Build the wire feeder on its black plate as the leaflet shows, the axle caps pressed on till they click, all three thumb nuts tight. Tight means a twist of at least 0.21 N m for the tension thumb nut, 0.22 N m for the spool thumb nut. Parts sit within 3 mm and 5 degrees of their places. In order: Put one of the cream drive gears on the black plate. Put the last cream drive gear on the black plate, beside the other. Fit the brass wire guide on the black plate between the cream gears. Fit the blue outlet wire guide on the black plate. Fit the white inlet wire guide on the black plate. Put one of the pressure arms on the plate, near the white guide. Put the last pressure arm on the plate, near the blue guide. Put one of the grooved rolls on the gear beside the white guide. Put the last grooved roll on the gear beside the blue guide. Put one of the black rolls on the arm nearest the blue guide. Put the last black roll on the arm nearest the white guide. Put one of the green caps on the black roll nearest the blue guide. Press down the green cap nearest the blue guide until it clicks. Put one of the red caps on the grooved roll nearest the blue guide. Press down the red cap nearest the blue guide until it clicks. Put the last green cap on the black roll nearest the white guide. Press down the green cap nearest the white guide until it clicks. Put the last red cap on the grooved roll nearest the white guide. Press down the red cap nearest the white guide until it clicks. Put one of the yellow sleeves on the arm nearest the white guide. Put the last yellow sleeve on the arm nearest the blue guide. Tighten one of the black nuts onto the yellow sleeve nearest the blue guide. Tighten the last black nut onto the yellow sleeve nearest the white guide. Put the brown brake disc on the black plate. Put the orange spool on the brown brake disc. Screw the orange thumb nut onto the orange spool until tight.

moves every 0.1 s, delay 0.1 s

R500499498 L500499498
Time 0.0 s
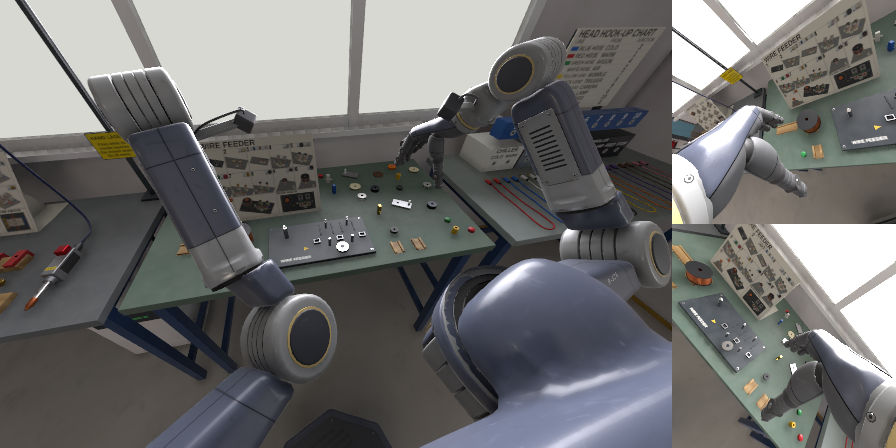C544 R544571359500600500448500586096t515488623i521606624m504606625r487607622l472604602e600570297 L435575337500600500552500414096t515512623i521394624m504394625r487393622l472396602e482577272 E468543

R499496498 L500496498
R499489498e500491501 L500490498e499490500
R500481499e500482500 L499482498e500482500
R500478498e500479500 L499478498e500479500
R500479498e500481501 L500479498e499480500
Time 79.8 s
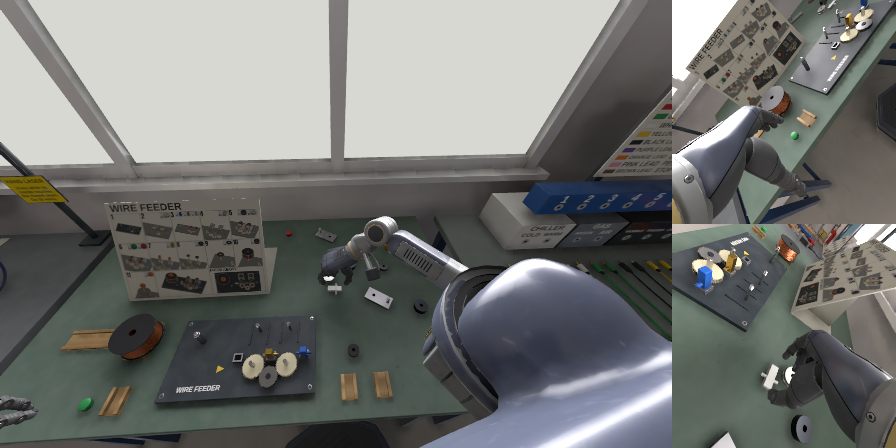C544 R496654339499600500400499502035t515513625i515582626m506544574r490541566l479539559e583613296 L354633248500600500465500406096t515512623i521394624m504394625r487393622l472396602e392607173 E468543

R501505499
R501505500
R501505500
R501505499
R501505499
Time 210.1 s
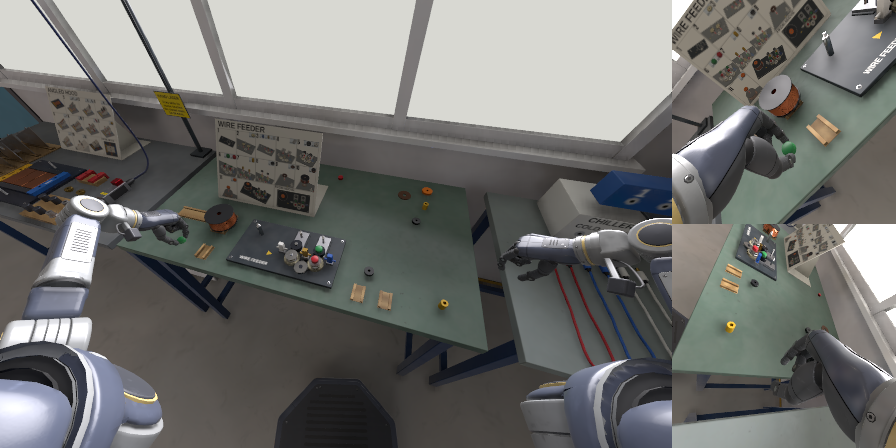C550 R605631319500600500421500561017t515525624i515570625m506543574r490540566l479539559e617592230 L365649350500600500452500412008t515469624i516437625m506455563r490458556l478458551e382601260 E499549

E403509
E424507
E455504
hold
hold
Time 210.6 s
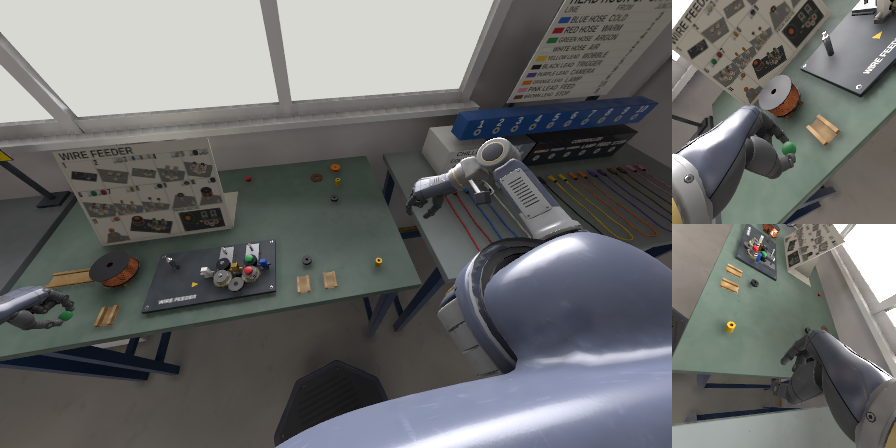C552 R557630355500600500403500524017t515525624i515570625m506543574r490540566l479539559e605591280 L326648286500600500492500400008t515469624i516437625m506455563r490458556l478458551e378600211 E475552

hold
hold
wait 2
B502501501
B508503506
B519507514
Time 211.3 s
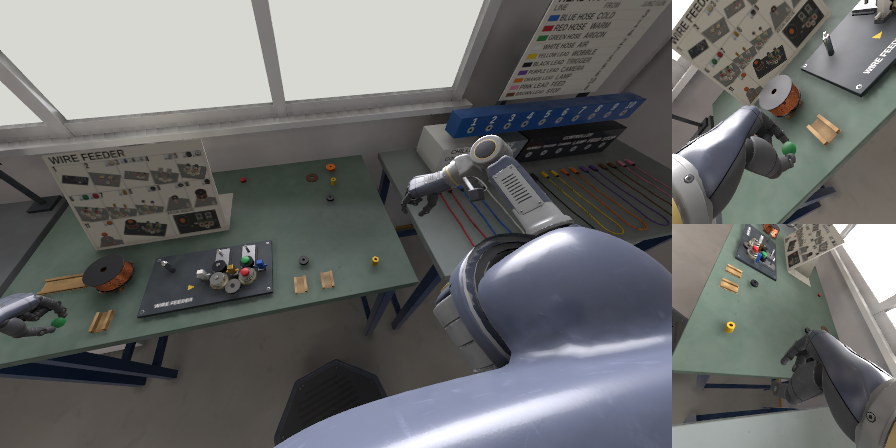C552 R555630356500600500403500523017t515525624i515570625m506543574r490540566l479539559e604591281 L324648284499600500493500400008t515469624i516437626m506455563r490458556l478458551e378600209 E474552

B530511522
B539515528
B546518532
B550520535
B551520537
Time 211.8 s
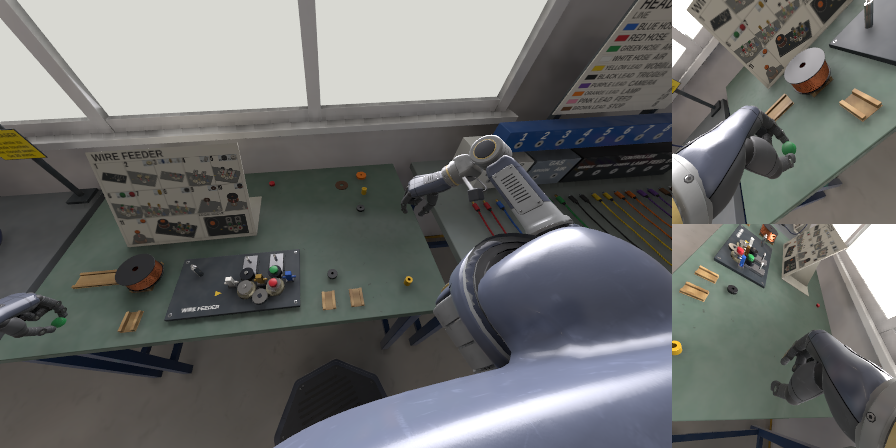C552 R555630356500600500403500523017t515525624i515570625m506543574r490540566l479539559e607591278 L324648284499600500493500400008t515469624i516437626m506455563r490458556l478458551e380600209 E474552

B549519536
B545518533
B539516528
B531512522
B522508516
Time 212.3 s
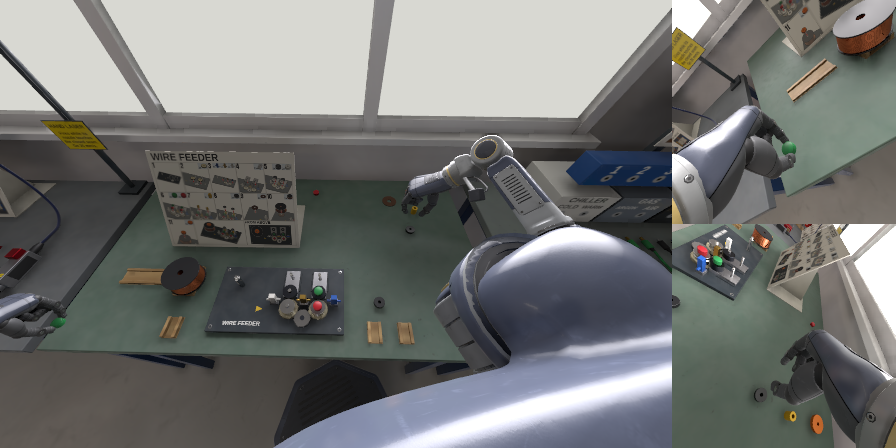C552 R556630356500600500403500522017t515525624i515570625m506543574r490540566l479539559e607591278 L325648283500600500493500400008t515469624i516437625m506455563r490458556l478458551e380600208 E474552

B511503508
hold
hold
hold
hold
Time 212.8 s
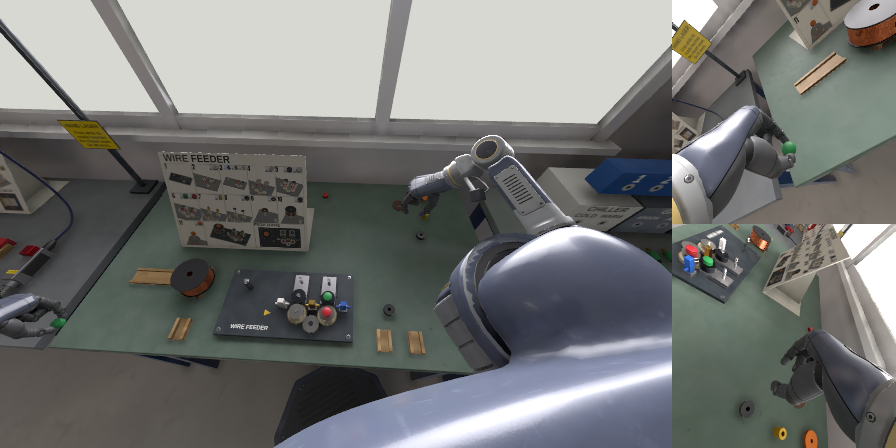C552 R556630356500600500403500523017t515525624i515570625m506543574r490540566l479539559e604591281 L325648284500600500493500400008t515469624i516437625m506455563r490458556l478458551e378600208 E474552

hold
hold
hold
hold
hold
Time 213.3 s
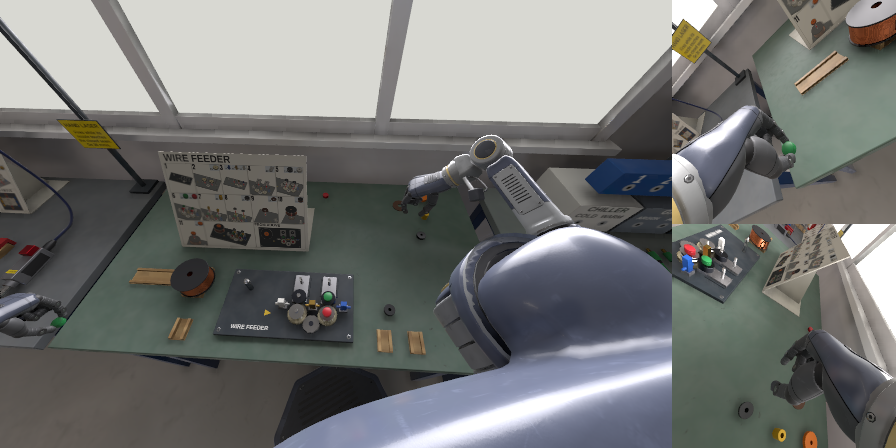C552 R556630356500600500403500523017t515525624i515570625m506543574r490540566l479539559e604591281 L325648284500600500493500400008t515469624i516437626m506455563r490458556l478458551e379600209 E474552

L502486499
L505473500500502500500
L520471502500506500500
L537477504500511500500
L548487505500514500500e506507489
